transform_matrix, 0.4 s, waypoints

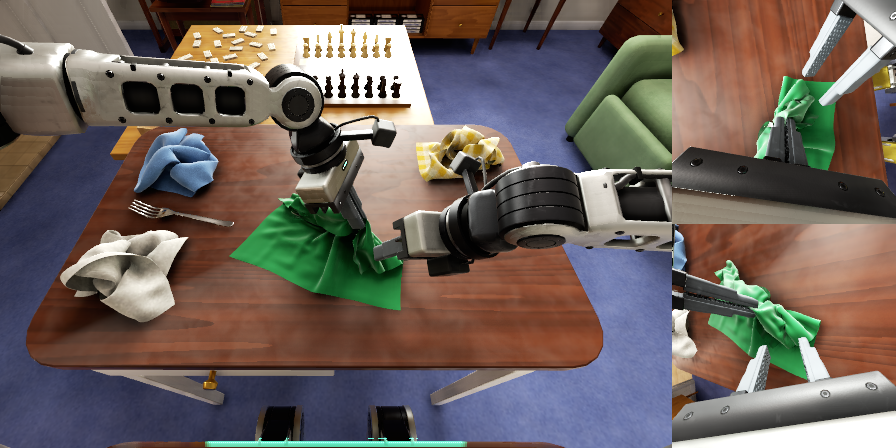R 341 -87 868, 28 44 -86, 22 -90 -38, 40. L 399 -33 873, -15 -40 -90, -94 34 0, 2. Base. Head 0 54. Camera 113 0 1259, 58 0 -81, 0 -100 0
right matrix: 0.934 0.224 0.277 0.341 0.085 -0.895 0.437 -0.087 0.346 -0.385 -0.856 0.868; gripper: 0.040
left matrix: -0.307 -0.940 -0.148 0.399 -0.851 0.340 -0.401 -0.033 0.427 0.003 -0.904 0.873; gripper: 0.002
base: 0.000 0.000 0.000
head: 0.000 0.950

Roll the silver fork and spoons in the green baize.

right matrix: 0.930 0.094 0.356 0.327 0.011 -0.974 0.228 -0.062 0.368 -0.207 -0.906 0.857
left matrix: -0.306 -0.941 -0.145 0.399 -0.854 0.338 -0.395 -0.033 0.421 0.003 -0.907 0.874; gripper: 0.003
head: 0.002 0.952
